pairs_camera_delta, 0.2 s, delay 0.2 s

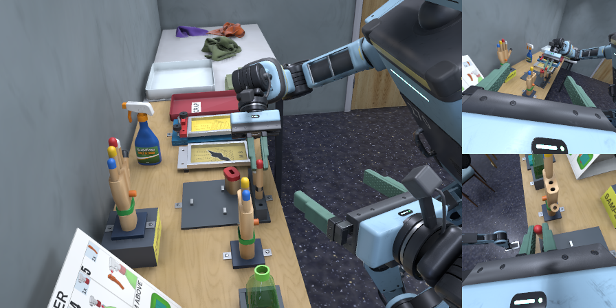R 63 24 910, 8 95 -30, -100 7 -4, 15. L 145 48 550, -46 -36 81, 89 -22 41, 110. Base. Camera 636, -5 -86 -51

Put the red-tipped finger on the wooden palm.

R: position x=-24 y=-28 z=-88 rotation rx=-0.1 ry=-0.1 rz=-0.1 grip=-5 | L: position x=+0 y=+0 z=+0 | base forward=+0 left=+0 turn_left=+0.0
